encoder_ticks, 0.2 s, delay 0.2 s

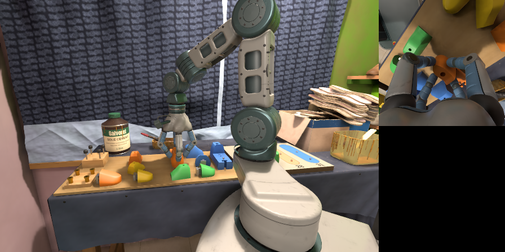R joints 62 -60 -2 131 0 51 47, 411 -155 56, 0 0 -100, 66 -75 0, 48, tips 0 -32 157, 28 0 156, 0 35 157, -28 0 156. Torso joints 446. Base. Camera 55 339 324, 51 -82 -25, -85 -53 1
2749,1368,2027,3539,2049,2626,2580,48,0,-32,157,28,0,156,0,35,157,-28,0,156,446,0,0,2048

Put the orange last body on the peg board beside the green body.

2748,1367,2016,3535,2049,2640,2581,32,0,-19,152,12,0,149,0,12,148,-14,0,150,446,0,0,2048
